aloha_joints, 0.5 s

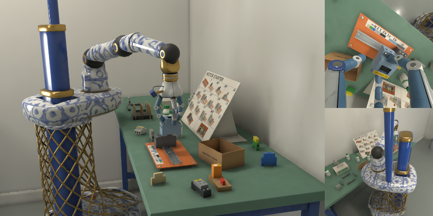R joints 101 71 6 29 -5 82 -156, -47 -643 157, 1 1 -100, 54 84 2, 56, tips 0 -43 147, 28 16 146, -28 16 147. Torso joints 548. Base. Camera -998 -1524 516, 70 68 -24, 69 -72 -2
[1.765, 1.235, 0.104, 0.499, -0.087, 1.425, -2.714, 0.39, 0.000, -0.043, 0.147, 0.028, 0.016, 0.146, -0.028, 0.016, 0.147, 0.548, 0.000, 0.000, 0.000]

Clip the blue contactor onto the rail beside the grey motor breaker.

[1.781, 1.187, 0.104, 0.729, -0.085, 1.235, -2.702, 0.29, 0.000, -0.043, 0.147, 0.020, 0.014, 0.144, -0.020, 0.014, 0.145, 0.548, 0.000, 0.000, 0.000]
